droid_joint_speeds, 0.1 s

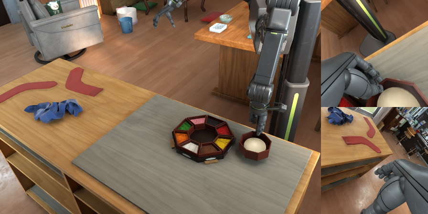R joints 123 26 -112 99 -98 67 -105, 565 -59 1135, 0 0 -100, 100 0 0, 81, tips 13 -10 103, 18 89 104, 3 90 105, -11 90 102, -24 88 86. L joints -7 137 -72 117 -10 36 7, 140 537 938, 10 35 -93, 26 89 36, 0, tips 13 -32 105, 20 -45 105, 5 -46 105, -8 -35 48, -18 -34 43. Torso joints 740. Base. Camera 330 1377 1681, 17 -79 -59, -99 -14 -9

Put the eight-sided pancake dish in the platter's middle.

[0.00, 0.00, 0.00, -0.01, 0.00, 0.00, 0.00, 0.00, 0.000, 0.000, 0.000, 0.000, 0.000, 0.000, 0.000, 0.000, 0.000, 0.000, 0.000, 0.000, 0.000, 0.000, 0.000, -0.16, 0.19, 0.48, 0.05, -0.27, 0.16, -0.13, 1.00, 0.000, 0.000, 0.000, 0.000, 0.000, 0.000, 0.000, 0.000, 0.000, 0.000, 0.000, 0.000, 0.000, 0.000, 0.000, 0.000, 0.000, 0.000, 0.00]
